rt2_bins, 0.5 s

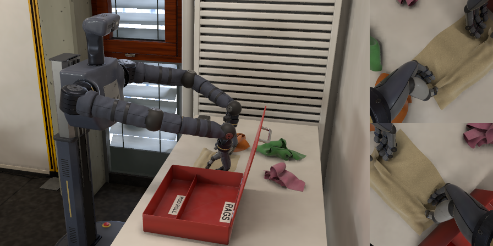R 579 24 831, -71 -5 -70, 67 27 -69, 20, tips 15 29 125, 21 64 125, 3 65 126, -13 65 122, -28 67 109. L 560 224 831, -67 -8 -74, -74 14 66, 20, tips 15 -29 124, 21 -64 125, 4 -64 125, -12 -65 122, -28 -67 109. Base. Camera 1031 -1624 1747, -31 87 -38, 94 33 0

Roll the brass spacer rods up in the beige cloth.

0 132 129 130 128 128 128 202 128 128 128 128 128 128 128 127 128 128 128 128 128 128 128 138 130 132 128 128 128 201 128 128 128 128 128 128 128 128 128 128 128 128 128 128 128 128 128 128
